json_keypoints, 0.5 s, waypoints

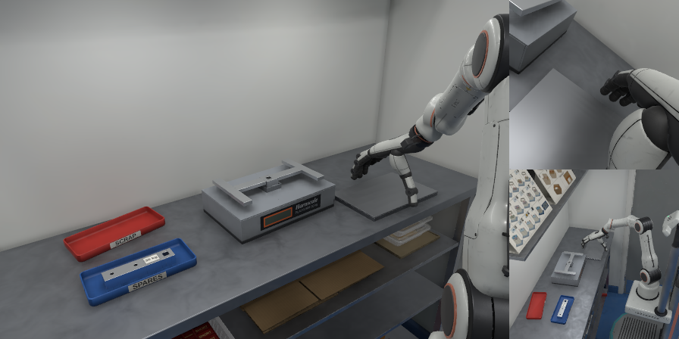R 583 -296 24, 2 0 -100, 99 13 2, 136, tips 22 -36 163, 30 168 163, 6 169 164, -18 170 159, -40 166 131. Base. Camera -151 450 531, 83 -38 -40, -43 -90 -3
{"arm": {"points": [580.9, -296.4, 144.4, 505.6, -306.2, 23.0, 660.6, -286.4, 25.8], "thumb": [21.6, -36.3, 163.1], "index": [30.2, 168.2, 163.1], "middle": [6.0, 169.3, 164.1], "ring": [-17.7, 170.2, 158.9], "little": [-39.9, 166.1, 131.3]}, "base": [0.0, 0.0, 0.000]}

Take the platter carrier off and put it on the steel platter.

{"arm": {"points": [581.9, -295.8, 170.4, 505.6, -306.3, 49.7, 660.6, -286.3, 51.1], "thumb": [21.3, -36.6, 163.4], "index": [30.2, 168.3, 163.0], "middle": [6.1, 170.0, 164.0], "ring": [-17.6, 170.2, 158.8], "little": [-39.8, 166.3, 131.1]}, "base": [-0.5, -0.4, 0.000]}
